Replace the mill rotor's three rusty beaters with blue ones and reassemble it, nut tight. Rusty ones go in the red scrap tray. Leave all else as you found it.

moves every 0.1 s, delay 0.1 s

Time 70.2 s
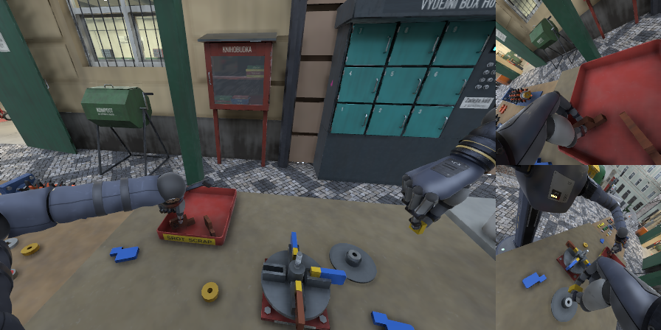C528 R589572325500600499401500485000t515538624i516559625m506545563r490542556l478542551e624537257 L442618374499600499550500414000t515463624i517442625m506455563r490457555l478458551e388559309

R544500495500526500500 Lt500503500i499498500
R551500495501531500500e515501466 Lt500503500i500497500
R553500494501532500500 L501497500t500507500i499492500m500500502r500501502l500501501
R549499494500530500500 L500487500t500507500i499494500m500503504r501504503l501502505
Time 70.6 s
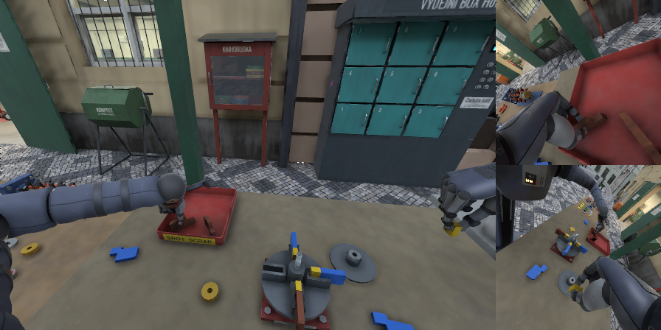C528 R606572323500600499403500522000t515538624i516558625m506545563r490542556l478542551e630539245 L442618374499600499550500414004t515467624i516440626m506455563r490457555l478458551e387559309

R543499495500527499500 L500475500t500503500i499497500m500500505r500501505l500502503
R534500497500521499500 L501460500t500509500i499492500m500500504r500501504l501502505
R523500497500514500500 L504449498500502501500t500516500i500484500m500499507r500500507l501501504
R511499498500507500500 L512444493499506502500t500522500i500478500r500501505l501501504
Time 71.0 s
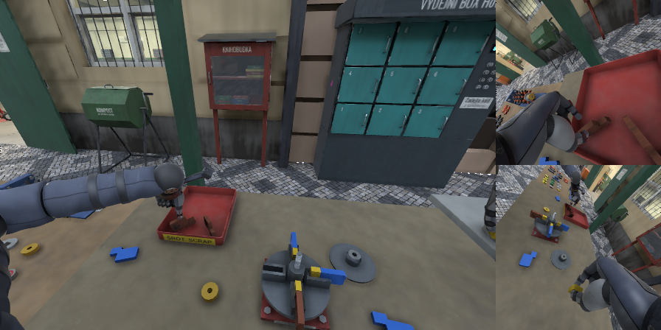C528 R625572322499600499419500559000t515538624i516558625m506545563r490542556l478542551e633540235 L442608374499600500551500414014t515473624i516433626m506456567r490459560l478460555e387557309

L521446488498510503500m500500505r500500504l500500502e509482508
L533455482498515505500l500500501e516478513
L543466477497520507500l500500501
L551479473497524508500
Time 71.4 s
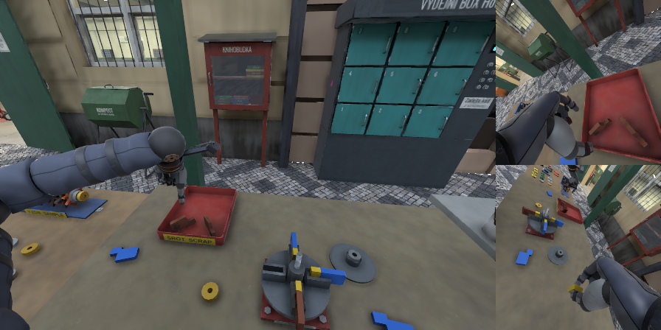C528 R628572321499600499423500564000t515538624i516558625m506545563r490542556l478542551e634540234 L451586369494600498537501407045t515494624i515412626m506456574r490460565l478461559e391550312

L555490471498525508500
L556497469499526508500
L556500469500526508500e536484520
R500500500 L556501469501526508500
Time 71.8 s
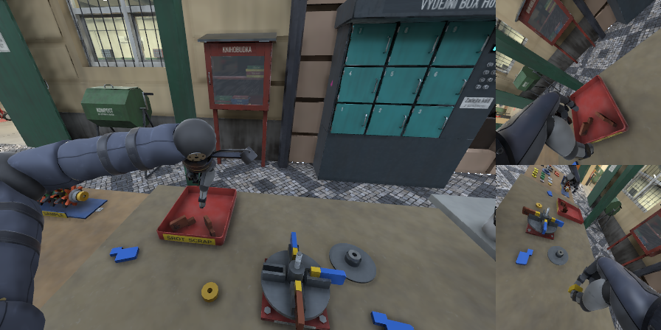C528 R628572321499600499423500563000t515538624i516558625m506545563r490542556l478542551e634540234 L474580357481598500501501400047t515496624i515411626m506456574r490460566l478461560e403544321

L556500468501526508500
L555500468502526508500
L555500468503526508500
L555501468504526507500e551487509
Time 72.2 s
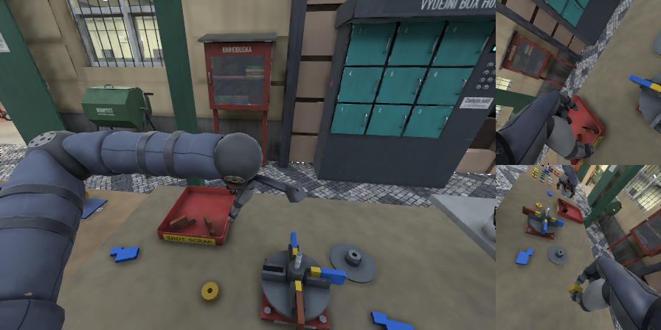C528 R628573321499600499423500563000t515538624i516558625m506545563r490542556l478542551e634540234 L498580344471595512462500407047t515496624i515411626m506456574r490460566l478461560e423538330

L554501468505526507500e551486505
L554500467505526506500e551489502
L554500467506527505500e550492499
L553500468507527505500e549493495
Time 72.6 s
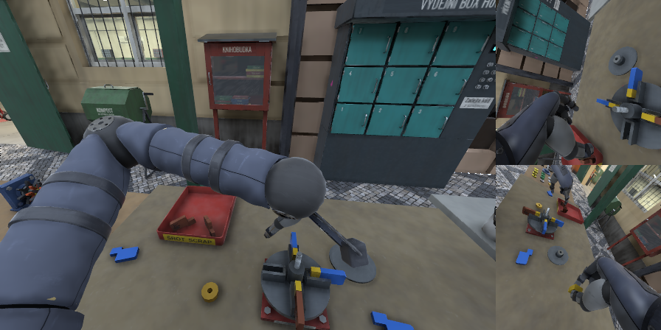C528 R628572321499600499423500563000t515538624i516558625m506545563r490542556l478542551e634540234 L521580331468590531430500429047t515496624i515411626m506456574r490460566l478461560e446532332

L553501468507526504500e547494493
L553502468507526503500e545497491
L552503468508526502500e542499489
L551508469508526502500e539503489
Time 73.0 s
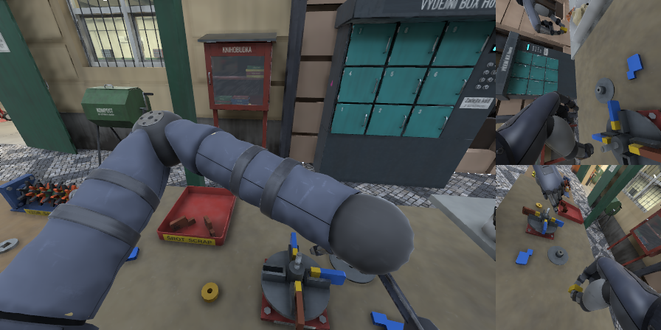C528 R628573321499600499423500563000t515538624i516558625m506545563r490542556l478542551e634540234 L545580318478583551408500462047t515495624i515411626m506456574r490460566l478461560e467530330

L550514470508525501500e537507489
L547524472508524500500e535525494
L543533475507522499500e532546499
L535543481505518499500e525567503
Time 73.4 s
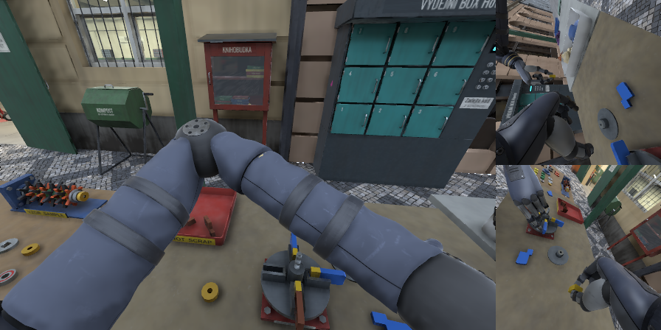C528 R628573321499600499423500563000t515538624i516558625m506545563r490542556l478542551e634540234 L568586305498575566400499498047t515495624i515411626m506456574r490460566l478461560e484534325

L526551486504514498500e517578502
L516555491503509498500e506580499
L508553496502505499500e498572496
L503542498e495556494
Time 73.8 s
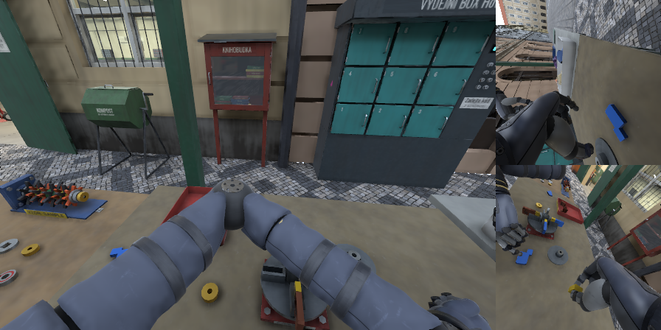C528 R628573321499600499423500563000t515538624i516558625m506545563r490542556l478542551e634540234 L581607298514571569402500520047t515495624i515411626m506456574r490460566l478461560e492565325

L500529500e493539495
L499515500e495522497
L499505501
hold
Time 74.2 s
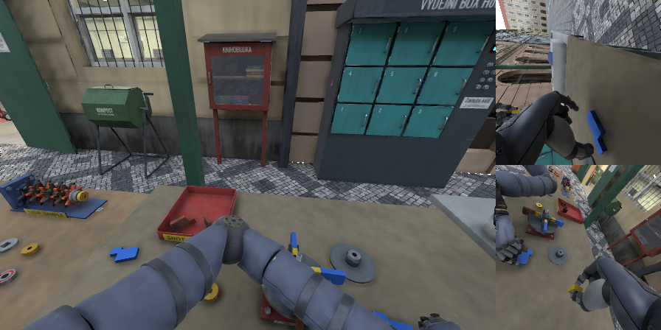C528 R628572321499600499423500563000t515538624i516558625m506545563r490542556l478542551e634540234 L582619297515570569402500522047t515495624i515411626m506456574r490460566l478461560e491582322

hold
L499505500e498506499
Rt504525489i505474488r500501499 L499511500e496514497
L499513501e495518496
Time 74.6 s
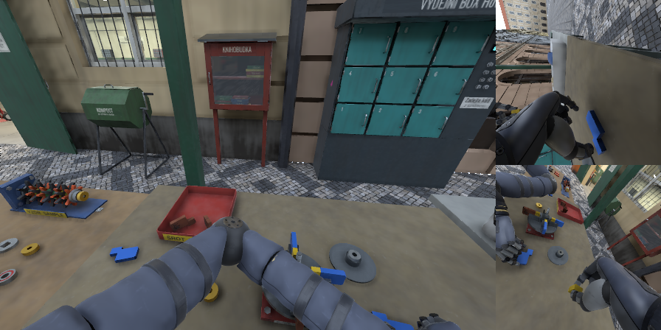C528 R628572321499600499423500563000t515538624i516558625m506545563r490542556l478542551e634540234 L582620297515570569402500521047t515495624i515411626m506456574r490460566l478461560e490584322

L500513501t500495500i500503500e495517496
L500512500t500487500i500511500e496515496
L500510500e496514496
L499506500500501500500t500489500i500511500
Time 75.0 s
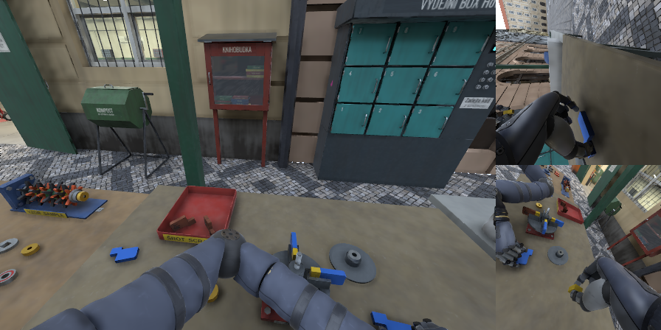C528 R628573321499600499423500563000t515538624i516558625m506545563r490543556l478542550e634540234 L582626298515570569402500521040t515491624i515415626m506456574r490460566l478461560e489591320

L500502500t500497500i500504500
Lt502483497i502518497m500500498r500500498l501500498
L500501500t503470493i503530492m500500497r500500497
Lt503465491i504534490m500500497l501500497
Lt503463490i504536489m500500497r500500497l501500497
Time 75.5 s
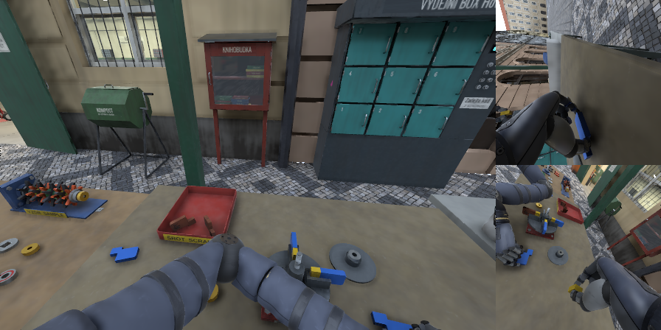C528 R628573321499600499423500563000t515538624i516558625m506545563r490543556l478542550e634540234 L582627298516570569402500522032t515486624i515421625m506456572r490460564l479461558e488593320

Lm500500497r500500497
Lm500500497l500500498
L500498500t505463489m500500497r500500497l500500498
L500489500e500502499
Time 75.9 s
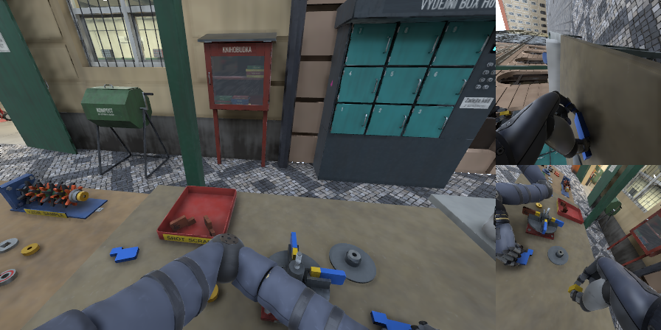C528 R628573321499600499423500563000t515538624i516558625m506545563r490543556l478542550e634540234 L582628298515570569402499522031t514485624i513422625m506456568r490460561l479461555e488593320

L500476500m500500497r500499497l500499498e501498500
L499461500e503486505
L498448500499502500500t499463489m500500497r500499498l500499498e505472510
L495442501497505500500e500450518
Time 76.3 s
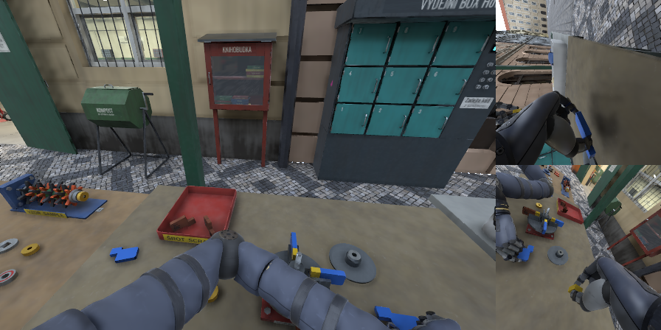C528 R628573321499600499423500563000t515538624i516558625m506545563r490543556l478542550e634540234 L581616298516571569403500522031t518485624i513422625m506456565r490459558l479460553e488591320

L492440504496509501500e489428525
L486440507494514503500m500499499r499499499l500499499e475423525
Re500501500 L481442508491519505500e463444521
L476449510488525507500
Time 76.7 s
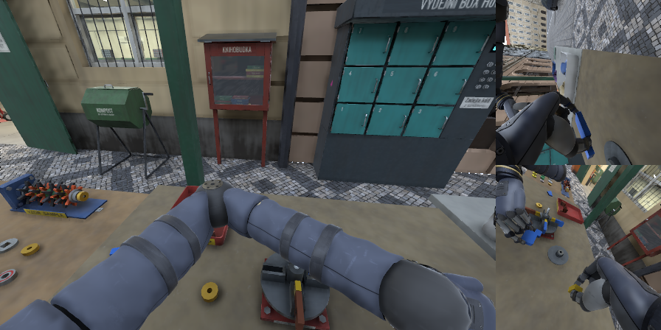C528 R628572321499600499423500563000t515538624i516558625m506545563r490543556l478542550e634540234 L577590299524576560408499539031t516485624i513421625m506455563r490458557l478459551e484564329

L473456513486530509500
L471466516486533511500t499463489i506536489r500499499
L471475516486536513500
L471485515488537515500
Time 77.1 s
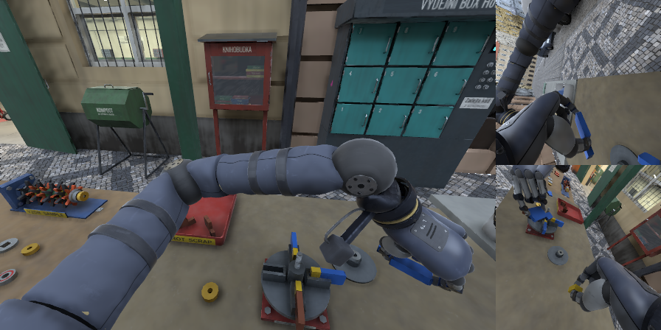C528 R628572321499600499423500563000t515538624i516558625m506545563r490543556l478542550e634540234 L566574304533589531434498575032t515485624i513421625m506455563r490458556l478459551e468555335

L472491514490537517500
L472496513493537519500
L472499513496538520500e524480491
L472500512499537520500e521463489
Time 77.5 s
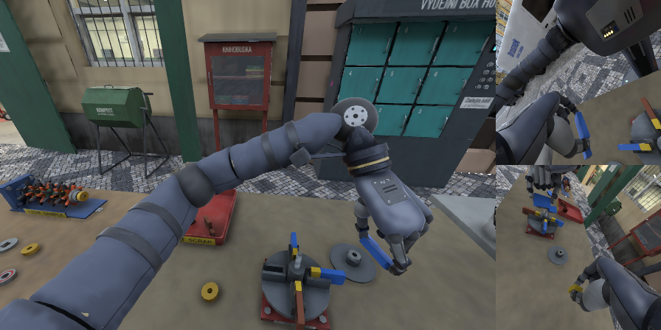C528 R628573321499600499423500563000t515538624i516558625m506545563r490543556l478542550e634540234 L553571308518598504484499599032t513485624i513421625m506455563r490457556l478459551e472556334

L472500511501536520500e521459486
L475500510503533517500e518459484
L479500508505528514500e513448479
L480501507506526513500e512436469
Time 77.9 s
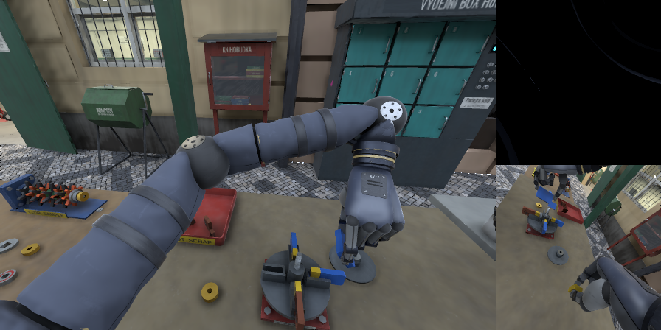C528 R628573321499600499423500563000t515538624i516558625m506545563r490543556l478542550e634540234 L541571312494600503535499594032t512485624i513421625m506455563r490457556l478459551e480540329

L478500507508528513500e514432457
L474499508511531514500e514442454
L470499508513534513500e505460466
L469500508514535512500e493477484
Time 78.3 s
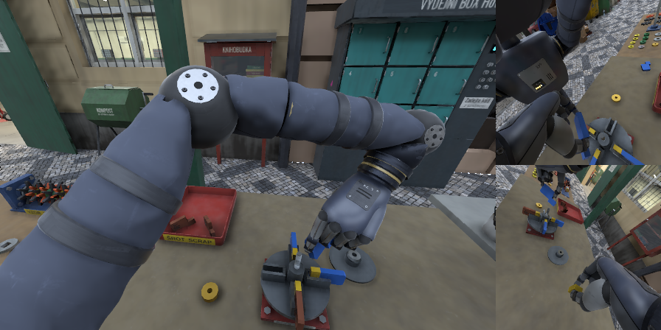C528 R628573321499600499423500563000t515538624i516558625m506545563r490543556l478542550e634540234 L530571317479595523571499570032t511485624i513421625m506455563r490457556l478459551e485514313

R499499501 L468502509516536510500e483489501
L467505509518537508500t505463489e476495509
L468515508519536504500e476490503
L469528507519535502500e483484493
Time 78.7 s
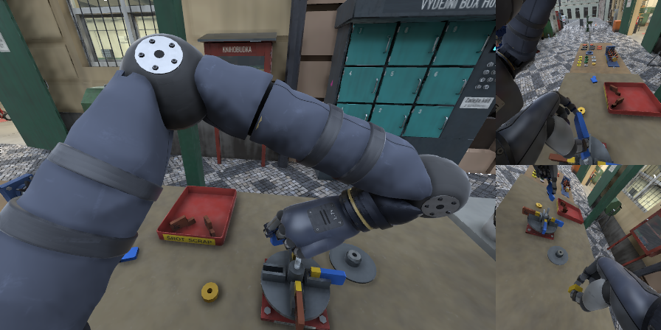C528 R628573321499600499423500563000t515538624i516558625m506545563r490543556l478542550e634540234 L517573321488583554597500523032t511485624i513421625m506455563r490457556l478459551e479507310

L475539505514527501500e495497500
L485546503508517500500t506463490e507519515
L494542502503508499500e510532523
L498531501501503499500e508532522
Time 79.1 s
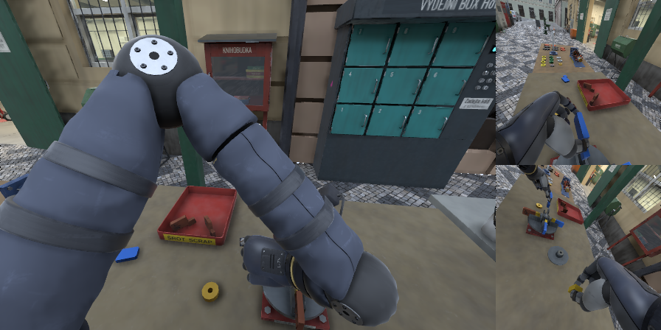C528 R628572321499600500423500563000t515538624i516558625m506545563r490543556l478542550e634540234 L509590324509571569599500488032t511485624i513422625m506455563r490457556l478459551e476507312

L499516499e504522515
L499505498
hold
hold
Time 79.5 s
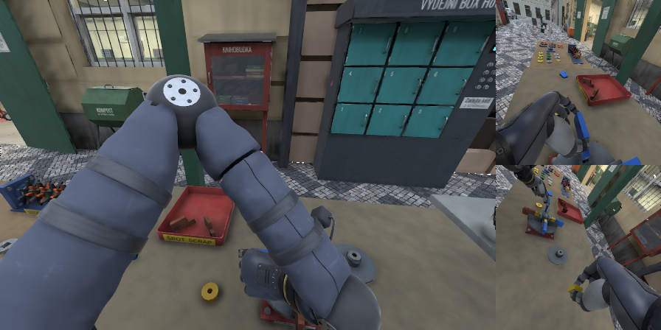C528 R628573321499600499423500563000t515538624i516558625m506545563r490543556l478542550e634540234 L508597324510571570599499487032t512485624i513422625m506455563r490457556l478459551e479516318

hold
L501501500501499499500
L500503500503499498500e502508504
L500504500503499497500t506463490
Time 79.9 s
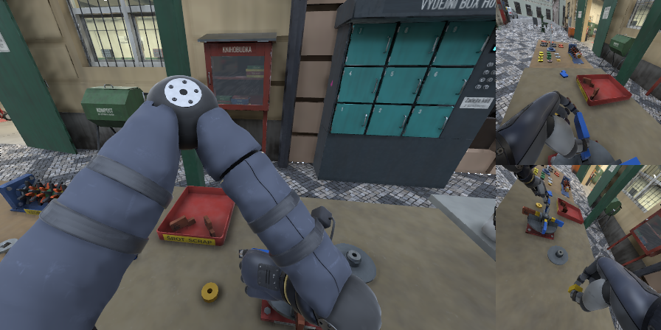C528 R628573321499600499423500563000t515538624i516558625m506545563r490543556l478542550e634540234 L508597324510570571599499487032t512485624i513422625m506455563r490457556l478459551e479516318

L500505500502499498500
L500505500502499499500e503507503
L500505499e501511506
L500505499
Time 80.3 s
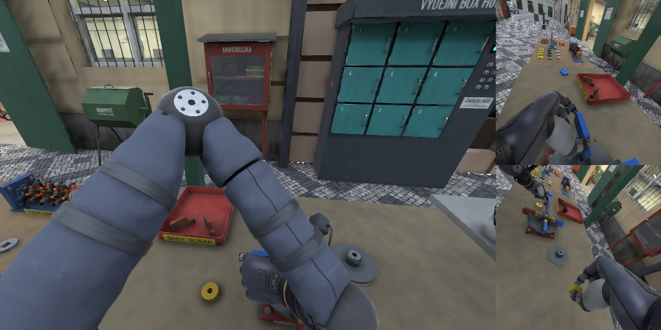C528 R628573321499600499423500563000t515538624i516558625m506545563r490543556l478542550e634540234 L508599324511567573599497489032t513485624i513422625m506455563r490457556l478459551e480520320

L499504500
L499504500e500506504
L500505499e499510506
L501506500e500510505
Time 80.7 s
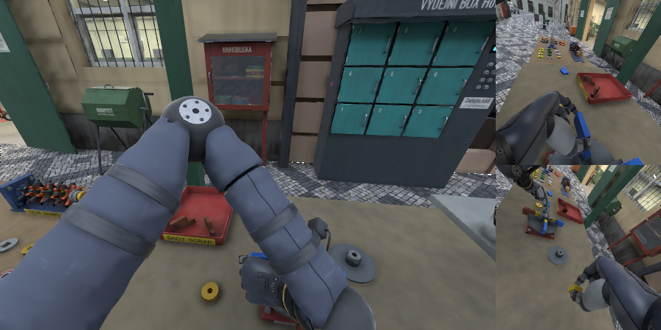C528 R628572321499600500423500563000t515538624i516558625m506545563r490543556l478542550e634540234 L508601324511567573599497489032t513485624i513422625m506455563r490457556l478459551e480523322

L500505500e501506503
L500504500e502503501
L500505499
L500505499
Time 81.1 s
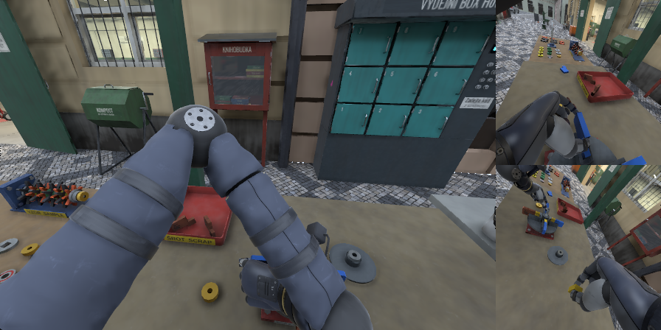C528 R628573321499600499423500563000t515538624i516558625m506545563r490543556l478542550e634540234 L508604324511567573599497489032t513485624i513422625m506455563r490457556l478459551e481526323

L500505500e499509505
L500505500e499511505
L500505500
L500505500
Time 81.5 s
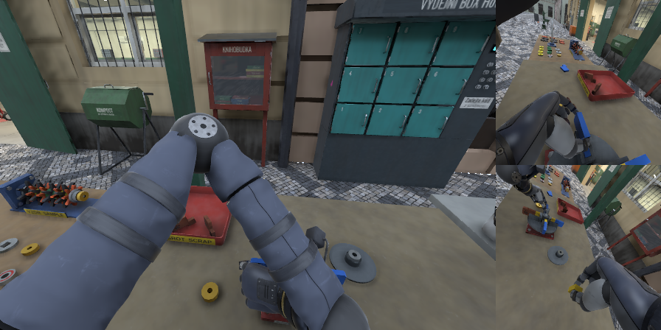C528 R628572321499600499423500563000t515538624i516558625m506545563r490543556l478542550e634540234 L508606324511568573599497489032t513485624i513422625m506455563r490457556l478459551e481530325

L500505500
hold
L500501500
hold
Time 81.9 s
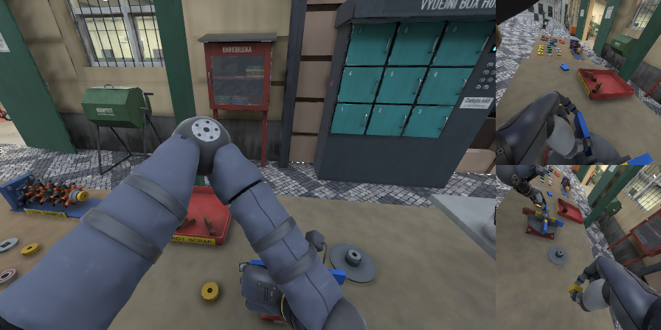C528 R628572321499600499423500563000t515538624i516558625m506545563r490543556l478542550e634540234 L508607324511567573599497489032t513485624i513422625m506455563r490457556l478459551e482531325

hold
L500501500t503475495i504524495
Lt501494500i501506500
Lt500501500i500499500
Lt500502500i499498500
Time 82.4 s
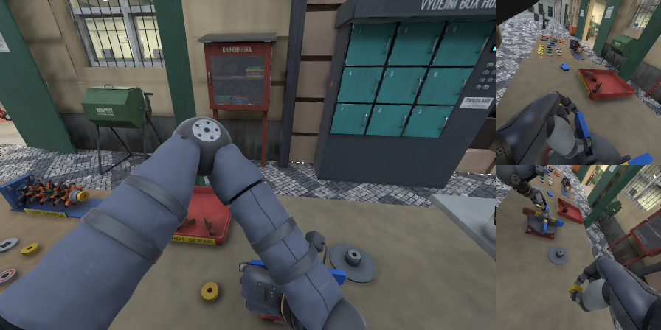C528 R628572321499600499423500563000t515538624i516558625m506545563r490543556l478542550e634540234 L508608324511567573599497489034t513487624i514421625m506455563r490457556l478459551e482531325

Lt500503500i499497500
R498500500500499500500t504524490i505473487 L500498501t500506500i500495500m500500501r500500501l500500501
R489500500500494500500 L500488500t501508500i501491500m500501505r500500503l500501503
R477501501500488500500 L499475500500499500500t501505500i501495500m500500506r500503505e493474492
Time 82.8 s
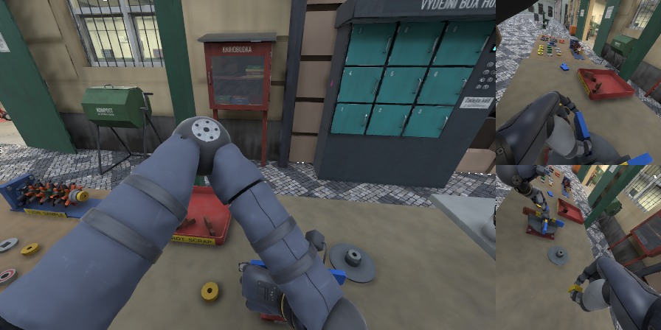C528 R627572321499600499422500562000t515538624i516558625m506545563r490543556l478542550e634540234 L508607324511567573599497489041t513491624i513416625m506455563r490457556l478459551e481531325

R462502502500480499500 L497461502498495500500t501501500i501499500m500500506r500502506l501502506e489453481
R452503501500473500500 L494454504497488500500t501499500m500500506r500501503l501500504e485444472
R445503501500469500500 L489466507494476500500m500501505r500500502l500500503e485462480
R442503502500468500500 L484483512491465499500m500501504r500500502l500500502e484490499
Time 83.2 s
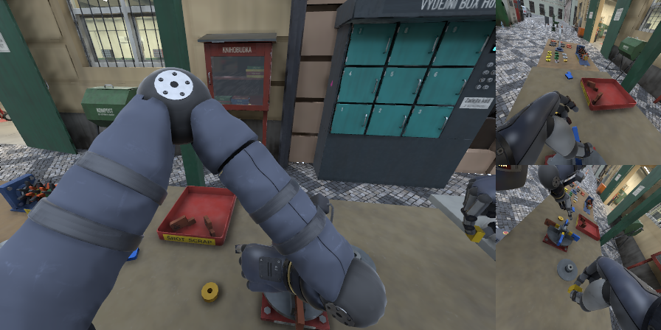C528 R610574322500600500406500533000t515537624i516558625m506545563r490543556l478542550e632540240 L506591326501570572600496502044t515494624i514413625m506456571r490459562l479460557e477514318

R441504504500468501500 L482493516490460497500r500501503e480506513
R441505505499468501500 L480497517490459496500r500500502e477511516
R441504503499467500500 L479497516491459495500r500500502l501500501e473512516
R441503501500467500500 L478496515492460494500e469512515
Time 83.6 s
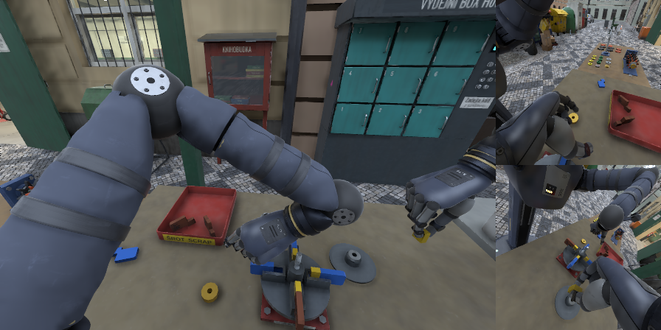C528 R585576322500600499401500485000t515537624i516558625m506545563r490543556l478542550e626538253 L497588331467580550581497558044t515494624i514413625m506457574r490460565l478461558e468513320

R441503501500467501500 L478496516493460493500e465511513
R441504502500468501500 L477497516494460491500r500500501e459514513
R441504503500468500500 L477497516496460490500e454513510
R441504502500468500500 L476497516497460490500
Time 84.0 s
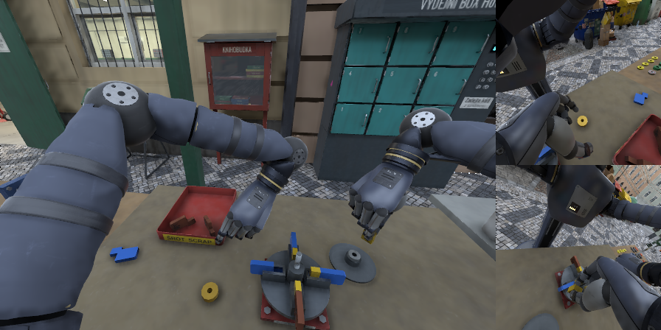C528 R559577323500600500420500440000t515537624i516558625m506545563r490543556l478542550e614537271 L487587336457589517533498595044t515494624i514413625m506457574r490460566l479460559e453519326

R441504502500467500500 L475496515499460490500e445517503
R442505502500468500500 L475496514500459489500e438524500
R443512502500469500500 L475497514502459489500e436524493
R447520501500471500500 L475497513504460490500e437524486
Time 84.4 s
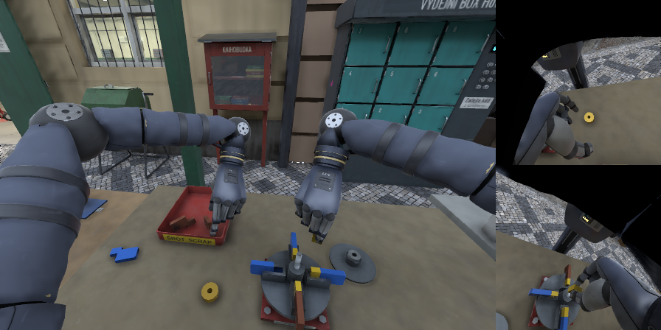C528 R534580324500600500458500409000t515537624i516558625m506545563r490543556l478542550e592538287 L477585342469595492471499596044t515494624i514413625m506457574r490460566l479460559e429527327

R461530500500478500500 L475496512505460491500e439522479
R476537500500486500500 L475496511506459492500
R489533500500493500500 L477496511508459493500e445521467
R497524500 L477496511509460494500
